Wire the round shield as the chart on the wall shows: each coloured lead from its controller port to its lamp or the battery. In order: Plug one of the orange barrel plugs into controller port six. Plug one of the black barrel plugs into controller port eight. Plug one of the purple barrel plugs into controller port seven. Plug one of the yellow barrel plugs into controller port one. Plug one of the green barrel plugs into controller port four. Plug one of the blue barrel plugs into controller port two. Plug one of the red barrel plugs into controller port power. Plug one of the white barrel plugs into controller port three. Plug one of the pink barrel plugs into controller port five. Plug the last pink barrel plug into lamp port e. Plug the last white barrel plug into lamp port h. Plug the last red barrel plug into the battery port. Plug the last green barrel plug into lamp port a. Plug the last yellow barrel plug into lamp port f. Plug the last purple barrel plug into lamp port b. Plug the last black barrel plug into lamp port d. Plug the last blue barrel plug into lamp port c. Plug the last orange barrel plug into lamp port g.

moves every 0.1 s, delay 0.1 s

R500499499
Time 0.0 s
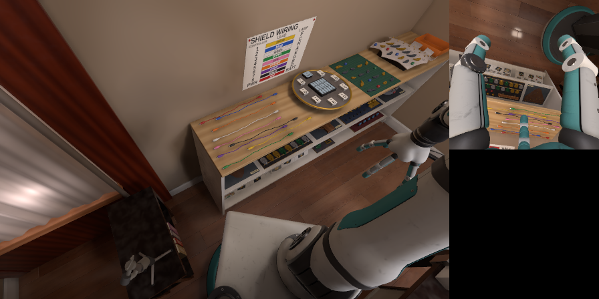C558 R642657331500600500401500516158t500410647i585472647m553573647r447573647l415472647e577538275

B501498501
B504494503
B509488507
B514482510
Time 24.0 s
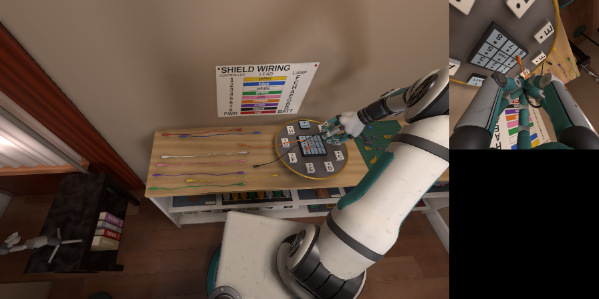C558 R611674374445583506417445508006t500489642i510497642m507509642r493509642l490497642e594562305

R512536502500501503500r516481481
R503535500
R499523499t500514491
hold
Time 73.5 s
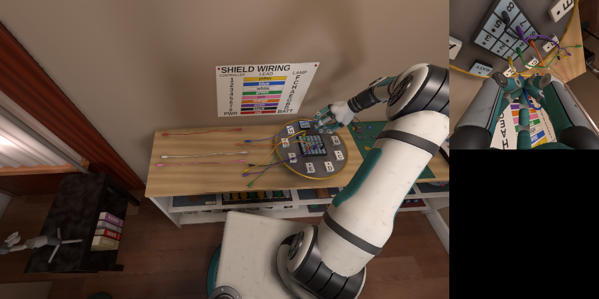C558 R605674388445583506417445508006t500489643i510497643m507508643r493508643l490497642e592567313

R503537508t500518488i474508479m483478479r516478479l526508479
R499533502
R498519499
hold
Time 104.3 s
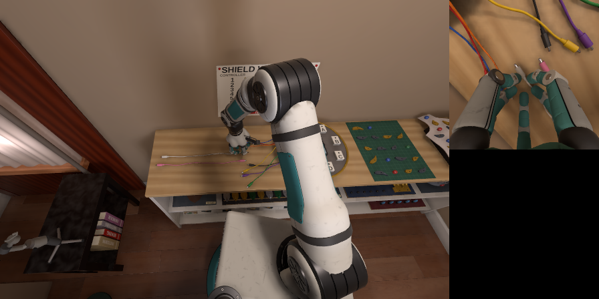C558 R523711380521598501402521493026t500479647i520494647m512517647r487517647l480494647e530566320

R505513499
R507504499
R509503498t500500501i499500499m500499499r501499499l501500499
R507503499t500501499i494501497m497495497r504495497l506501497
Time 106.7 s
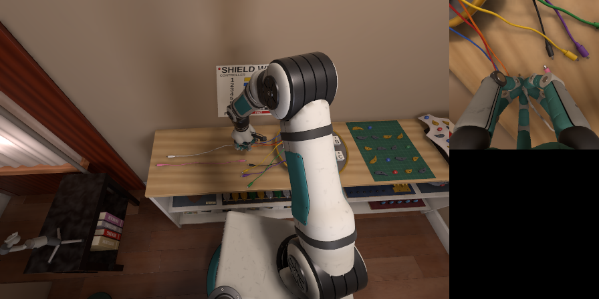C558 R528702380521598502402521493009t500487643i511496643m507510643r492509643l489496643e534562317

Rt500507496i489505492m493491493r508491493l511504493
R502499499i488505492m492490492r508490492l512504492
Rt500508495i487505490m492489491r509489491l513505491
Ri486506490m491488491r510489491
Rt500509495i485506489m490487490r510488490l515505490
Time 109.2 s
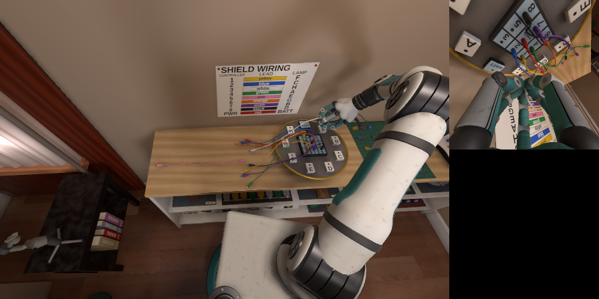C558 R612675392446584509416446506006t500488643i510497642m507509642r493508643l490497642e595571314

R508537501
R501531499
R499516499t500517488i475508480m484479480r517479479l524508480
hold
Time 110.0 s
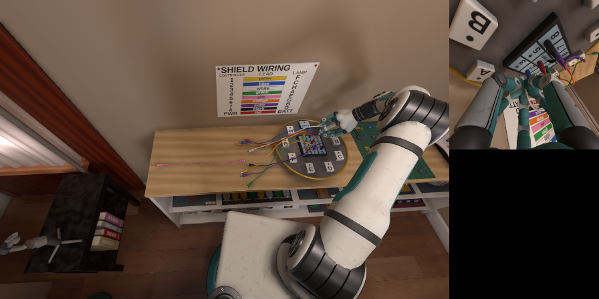C558 R617690393443581510419442507006t500489642i510496642m507508642r493508643l490497642e601584318

R498499499
hold
hold
hold
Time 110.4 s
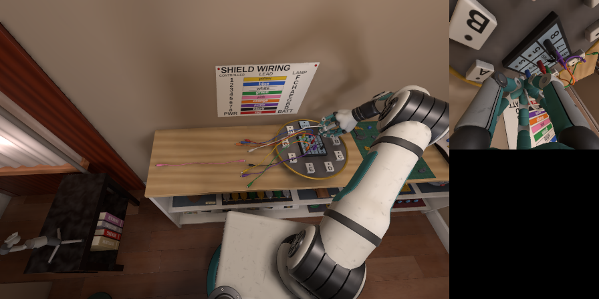C558 R617690393443581510419442507006t500489642i510496642m507508642r493508643l490497642e601584318

hold
hold
hold
hold
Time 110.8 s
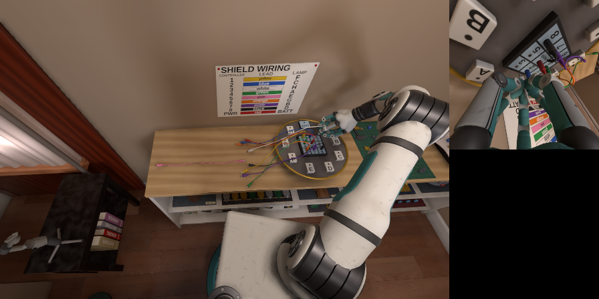C558 R617690393443581510419442507006t500489642i510496642m507508642r493508643l490497642e601584318

hold
hold
hold
hold
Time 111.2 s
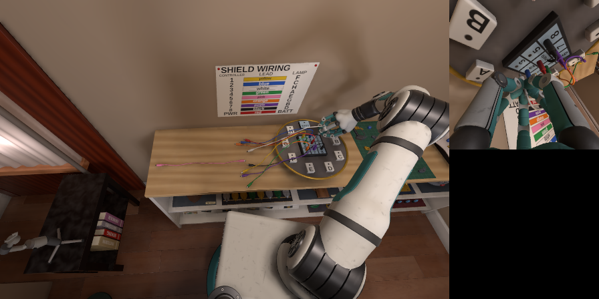C558 R617690393443581510419442507006t500489642i510496642m507508642r493508643l490497642e601584318

R500504500500500499500
R500510500499500497500
R499511499
R499508499
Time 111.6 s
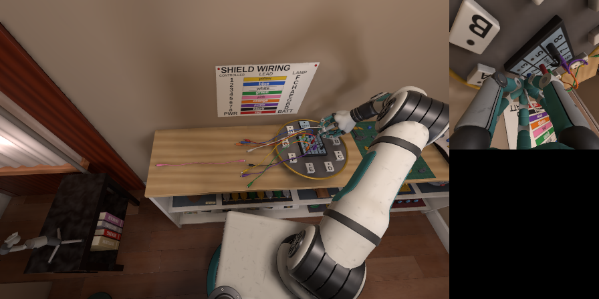C558 R617693393445583510417444507006t500489642i510496642m507508642r493508643l490497642e601585319

R499507499
R499507499
R499508499
R499509499
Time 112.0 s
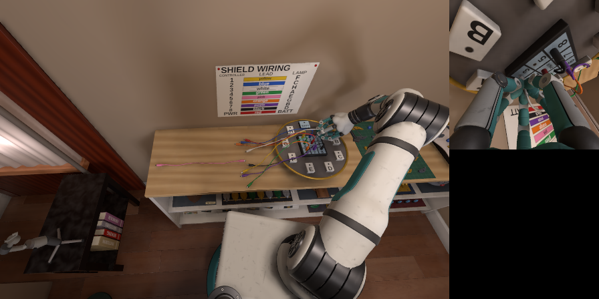C558 R617696393445583510417444507006t500489642i510496642m507509642r493508643l490497642e601586319

R499509499
R499509499
hold
hold
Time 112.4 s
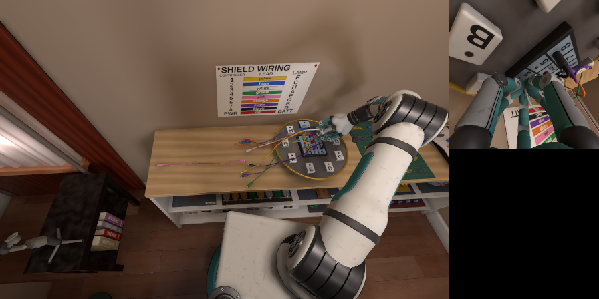C558 R617697394445583510417444507006t500490642i510497642m507509642r493509643l490497642e602588320

hold
hold
hold
hold
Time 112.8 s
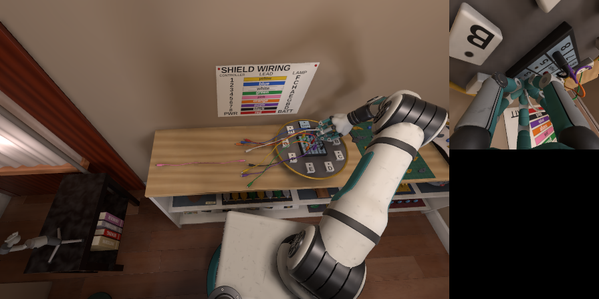C558 R617697394445583510417444507006t500490642i510497642m507509642r493509643l490497642e602588320

hold
hold
hold
hold
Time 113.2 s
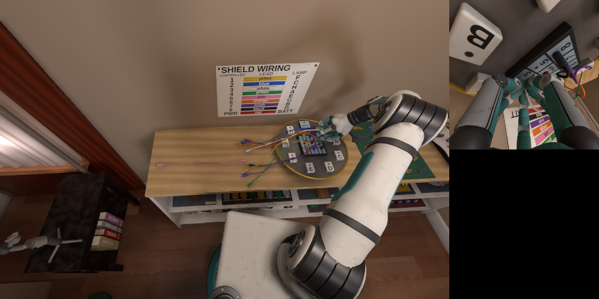C558 R617697394445583510417444507006t500490642i510497642m507509642r493509643l490497642e602588320

hold
hold
hold
hold
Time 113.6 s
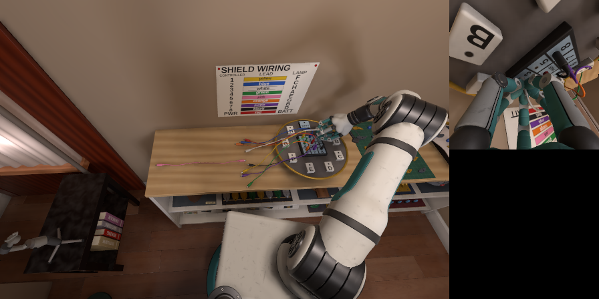C558 R617697394445583510417444507006t500490642i510497642m507509642r493509643l490497642e602588320

hold
hold
hold
hold
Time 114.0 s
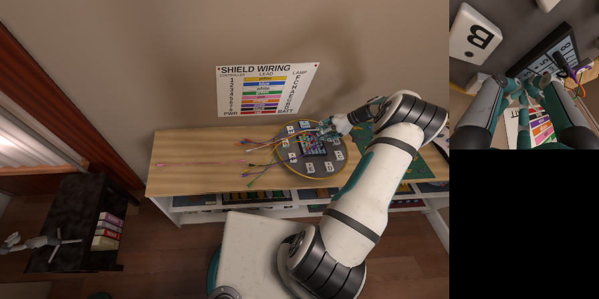C558 R617697394445583510417444507006t500490642i510497642m507509642r493509643l490497642e602588320

hold
R499502498
R499500498t500510494i483506488m489485488r512485487l517505488
Rt500504498i494502496m496495496r504495496l506502496
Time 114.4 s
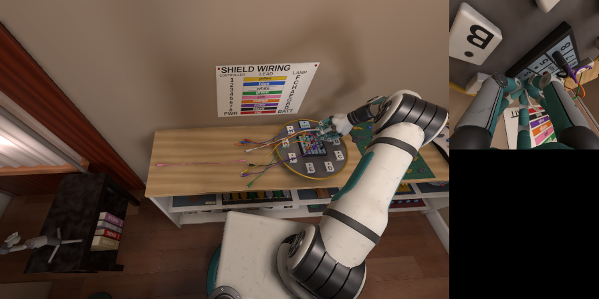C558 R617697393445583510417444507006t500490642i510497642m507509642r493508643l490497642e602588320

R499500498t500500499i500501500m500501500r500501500l500501500
Rt500500499i501500500l499500500
Rt500499499m500500499r500500499
hold
R499497499i500499499m500500499r500500499l500500499
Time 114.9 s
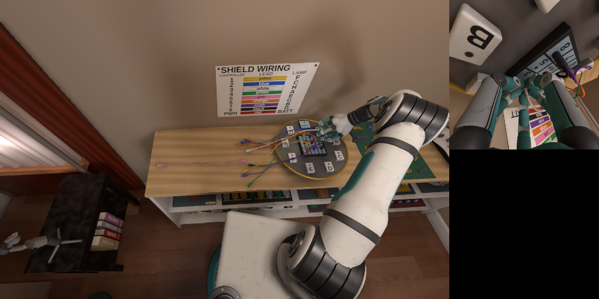C558 R617697393445583510417444507010t500488642i512497643m508511643r491511643l488497643e601587320

R503484499t500497500i503499499m502501499r499502499l498499499
R507468498500500499500t500499500i502499499m501501500r500501500
R510456498499500492500t500495501i506498501m503504501r497505501l494498501
R507453497498500485500t500494503i507498503m504506503r496506503l493498503
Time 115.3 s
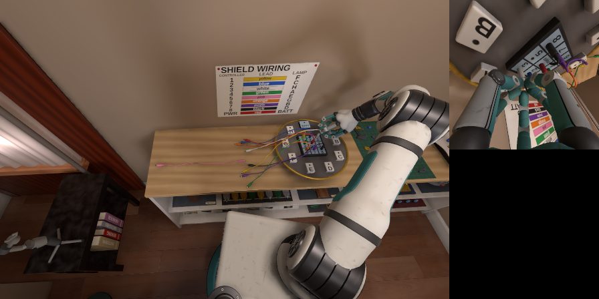C558 R619689393447584509416446508014t500486642i514496642m509512642r491512643l486496642e601584318

R489462495497500479500t500492504i508498504m504507504r496506503l492497504
R468476492496499477500l495498503
R452488490497498482500t500496502i503499502m502503502l497498502
R446497488499498489500t500499501r499502501
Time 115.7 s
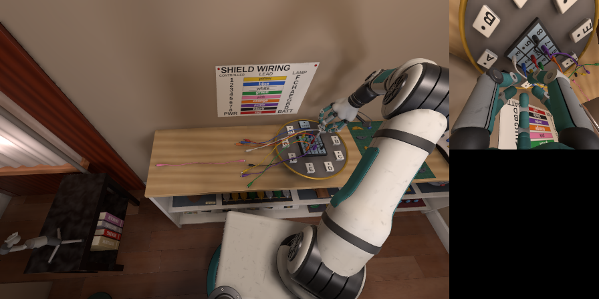C558 R612675391474596505404473509029t500478646i521493646m513518646r487518646l479493646e588564312

R445501486500497492500r500501501
R444501486500497493500m500499500r500500501l501500500
R444501486500498494500i499500500
R444501486499498494500t500501500r501499500l501501500
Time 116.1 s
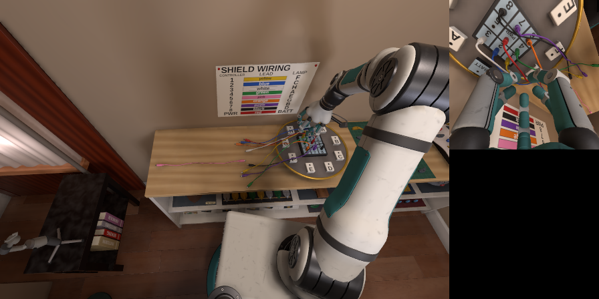C558 R589676385486599505401485505030t500477647i522493646m514519646r486519647l478493646e573552307

R445501486499498493500t500503499i497501499m498498499r502497498l502501499
R445502486500498493500t500506498i493502497m495494497r505493496l507503497
R445504486500497494500t500501500i501500500m500501500r500499500l499500500
R446507487499497494500t500502499i497501499m498498499r502497499l503501499
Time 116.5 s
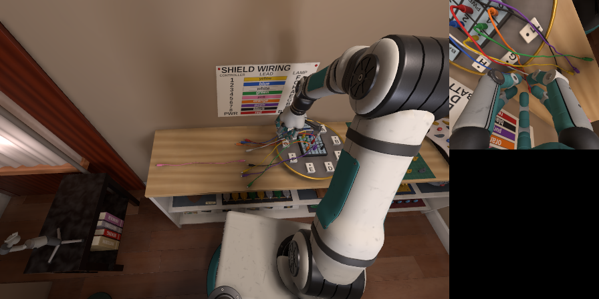C558 R565677379496600504400496502022t500481645i518494645m511515645r489515645l482494645e560546302

R448514487499498493500t500498501i502499502m501502502r498503502l498499502
R450522487499498493500
R451526487499498494500t500498501l498499501
R452526488499498494500
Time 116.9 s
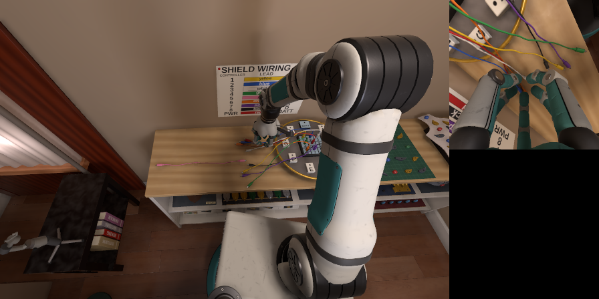C558 R543685374507600502400507498025t500480646i520493647m512517646r488516646l481494646e548547303

R453526488500498494500
R454527488500497494500
R460531489499498494500
R468533491499498495500
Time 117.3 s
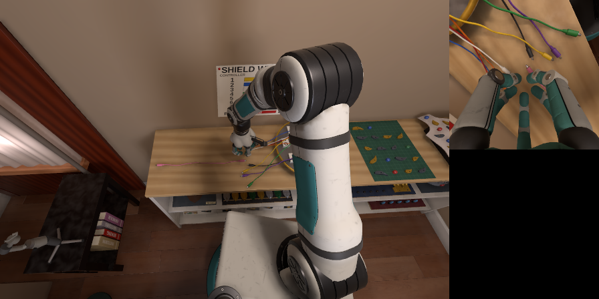C558 R522697369517599502402517495026t500479646i520493647m512517647r488517646l480493646e535553309

R482521495500499497500
R494506498
hold
hold
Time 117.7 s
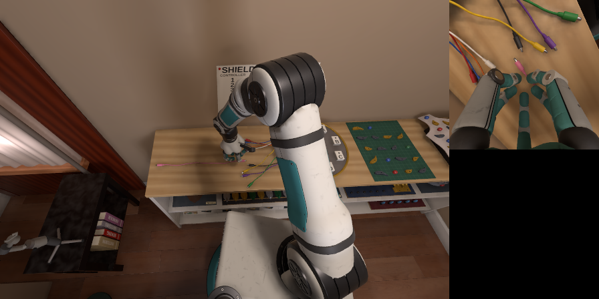C558 R516704368521598501403521494026t500479646i520493647m512517647r488517646l480493646e527560313

R501499499
hold
R502499499
hold
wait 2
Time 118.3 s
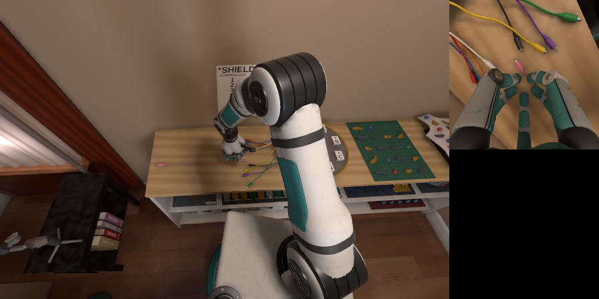C558 R516704368521598501402521494026t500479646i520493647m512517647r488517646l480493646e527560313

R509515499
R517530499
R514529499
R505518500
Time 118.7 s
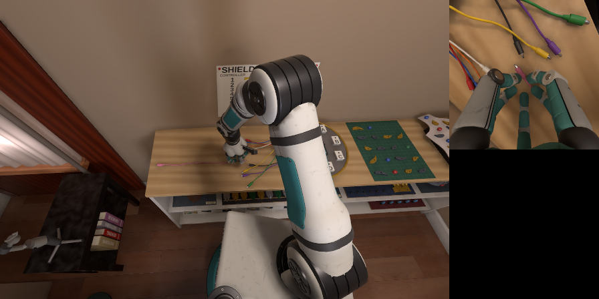C558 R520711368521598501402521494026t500479646i520493647m512517647r488517646l480493646e527563317

R505508499
R508502499i498501500m499498500r501499500l501500500
R508502499t500499500i498501499m499498499
R506501499t500501500i494502497m496494497r503495498l506502498
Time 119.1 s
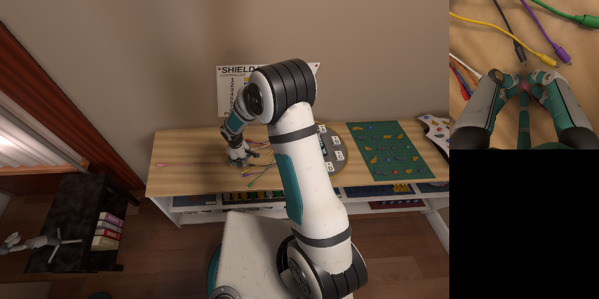C558 R522716368521598502402521494024t500481645i520493647m512517647r488517646l480493646e528566319

R505501499t500502499i493502496r504495497l506502497
R504501499
Rm498497498
hold
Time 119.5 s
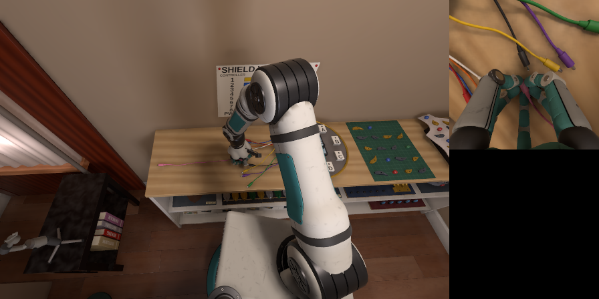C558 R524716368521598502402521494018t500483644i513496643m509513645r490514645l485495644e529566320

Rr501498499
hold
Rt500501500m498497498r502497498l501501499
R502498499
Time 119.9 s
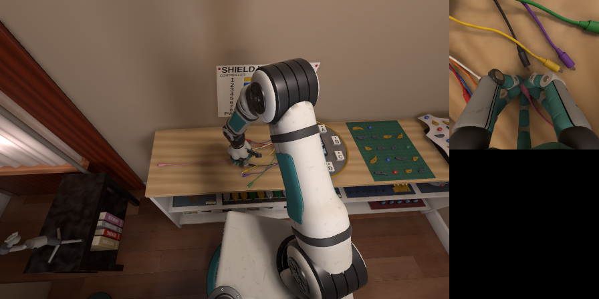C558 R524716368521598502402521494017t500483644i512496643m509513645r490513645l486495644e529566320

R502495499
R501488498t500502500i498501500l502500500
R501480498t500504499i497501499m497497499r503497499
R500471499i496502498m497496498r503496498l504501499
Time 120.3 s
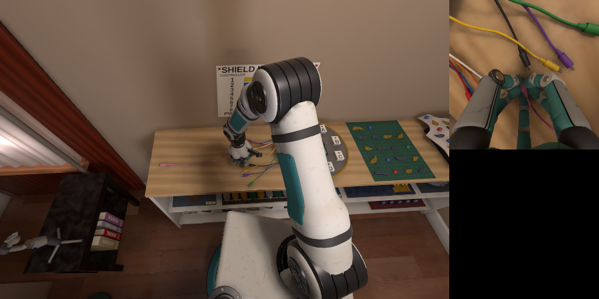C558 R524714368521598501402521494014t500483644i512496643m508511643r491512644l487496643e529565318

R500467499t500504498i495502497m496495497r504495497l505502497
R501477499t500505498i493503496m495493496r505494496l507502496
Ri492503496r505493496l507503496
Rt500506497i491503495m494492495r506493495l508503495
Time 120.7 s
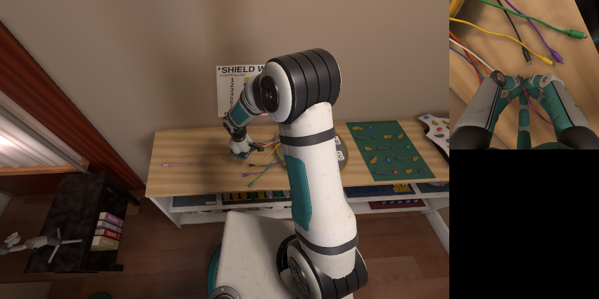C558 R524703368521598502402521494010t500486644i511496643m507510643r492510643l488496643e531557313

Ri490503494m494492494r506492494l509504494
Rt500507496i490504493m493491493r507491493l510504494
Rt500508496i489504493m493490493r508490493l511504494
R511491500502504502500t500508495i488505492m492490492r508490492l512505492
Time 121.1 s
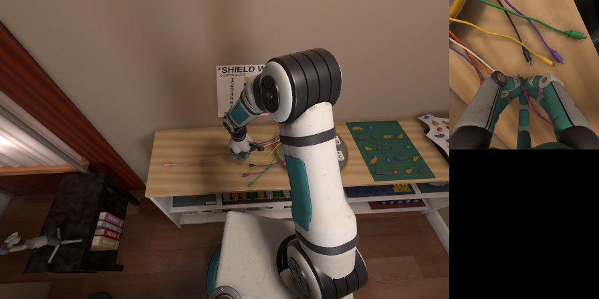C558 R524703368521598501402521494009t500486644i510496643m507509643r492510643l489496643e531557312

R529477503506510506500t500509494i487505491m492489491r509489491l513505491
R543466506510514509500i486505490m491488490r509488490l514505490
R547464506511515510500t500510494i484505489m490487489r510487490l515505490
R547464505510515510500i484506488m490486489r510487489l516506489
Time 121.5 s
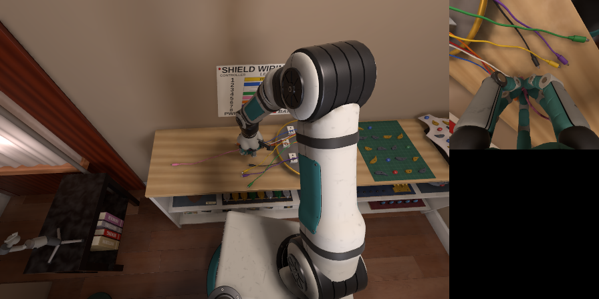C558 R535695370514599507401513508008t500487643i510496643m507509643r493509643l489496643e540550306

R546465506509515511500t500510494i483506488m489486488r511486488l517506488
R547468506508516512500t500511493i482507486m488485487r512485487l518507487
R551474506507516512500t500512493i481507486
R554482507507515512500i480507485m487484486r513484486l519507486
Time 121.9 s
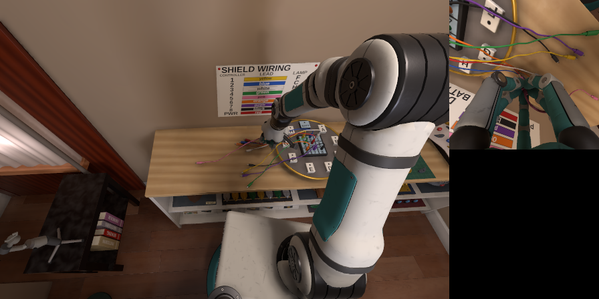C558 R554680373500598519405494531007t500488643i510496643m507508643r493509643l489496643e553541294

R556491508507515512500t500513492i479507484m487483485r513483485l520508485
R558496508507515513500t500513491i478508483m486482483r514482484l521508484
R558497508506515514500t500514491i478508482r514482483l522508483
R557497507506514514500t500515490i477508481m485481482r515481482l523508482
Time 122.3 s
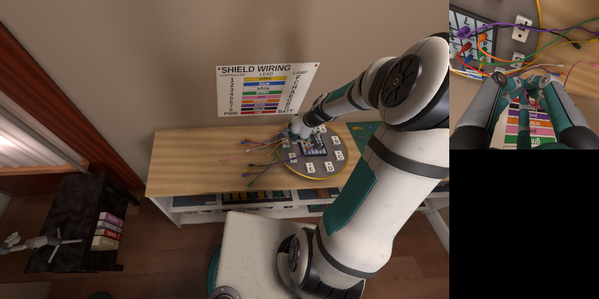C558 R578675377487594531418473550007t500488643i509496643m506508643r493509643l489496642e565541292

R557497507505514514500i476509480m485480481r515480481l524509481
R557498507504514514500t500517488i475509479m484479479r516479480l525509480
R556499507504513515500
R547507506504511513500
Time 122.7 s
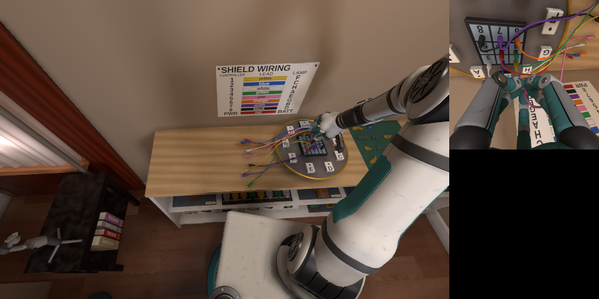C558 R602674381475588541438453563006t500488643i509496643m506508642r493509642l490496642e579546295

R534522504503508509500
R519533502501505505500
R507537500
R500529499
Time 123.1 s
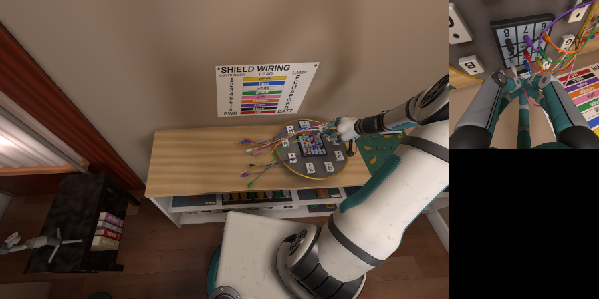C558 R617682384468582548454442568006t500489643i509496643m506508642r493509642l490496642e592557301

R499513499
R499501499
hold
hold
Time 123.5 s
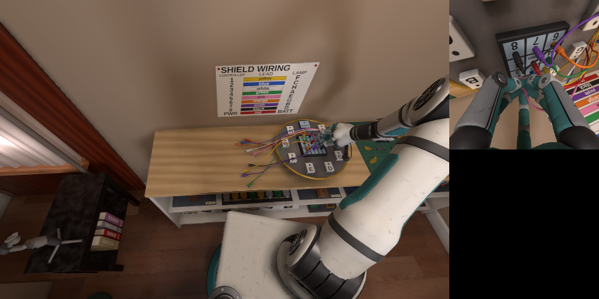C558 R617690384468582548454442568006t500489643i509496643m506508642r493509642l490496642e595561304

hold
hold
R499499499
hold
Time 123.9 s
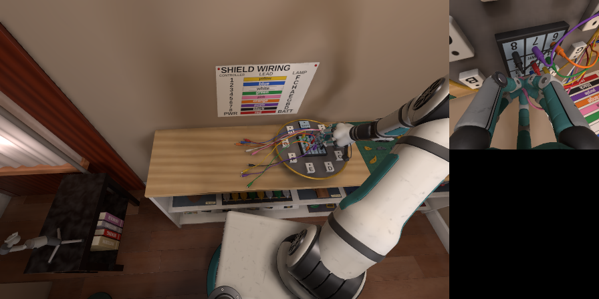C558 R617690384468582548454443568006t500489643i509496643m506508642r493509642l490496642e595561304

hold
hold
hold
hold
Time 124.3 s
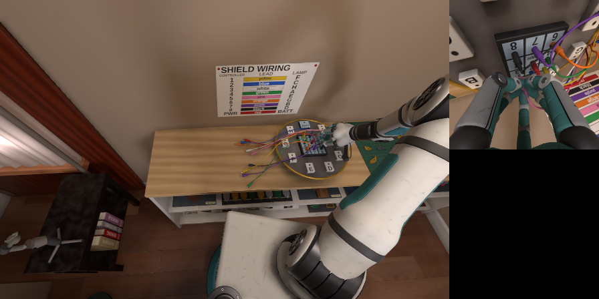C558 R617690384468582548454443568006t500489643i509496643m506508642r493509642l490496642e595561304

hold
hold
hold
hold
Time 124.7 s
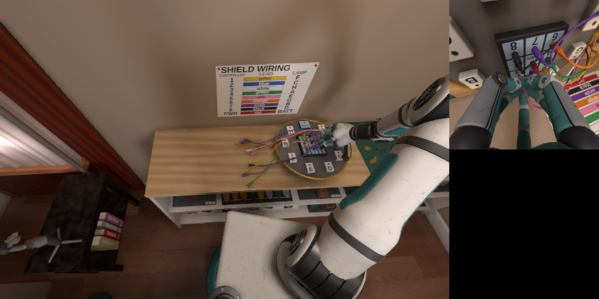C558 R617690384468582548454443568006t500489643i509497643m506508642r493509642l490496642e595561304

hold
hold
hold
hold
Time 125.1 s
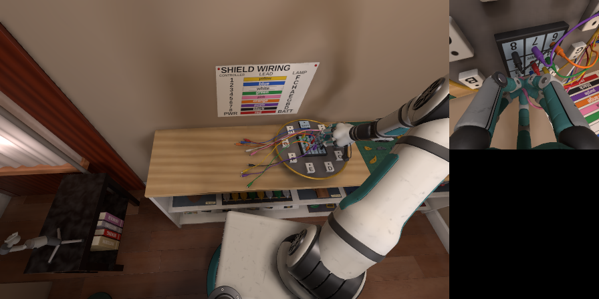C558 R617690384468582548454443568006t500488643i509497643m506508642r493509642l490496642e595561304

hold
hold
R499505499502500500500
R499510498504500500500
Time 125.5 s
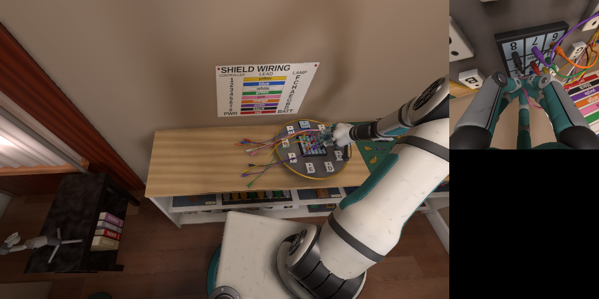C558 R617690384468582548454443568006t500489643i509496643m506508642r493509642l490496642e595561304

R500511498
R500508499
R499507500
R499507500
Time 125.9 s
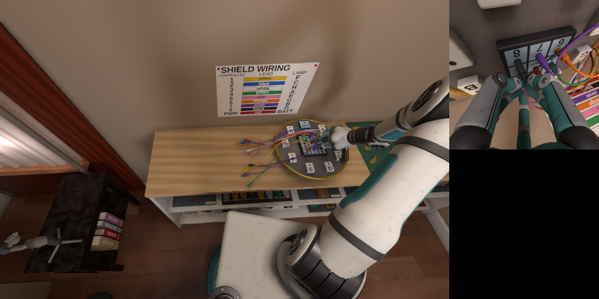C558 R617694384468580551454440566006t500489643i509496643m506508642r493509642l490496642e596563305

R499508499
R499509500
R499509500
R499508500
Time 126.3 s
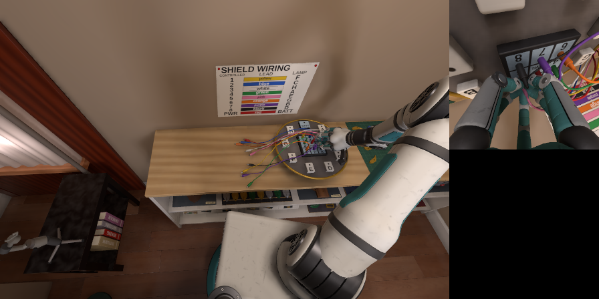C558 R617697384468580551454440566006t500489642i509497642m506509642r493509643l490497642e598565306

hold
hold
hold
hold
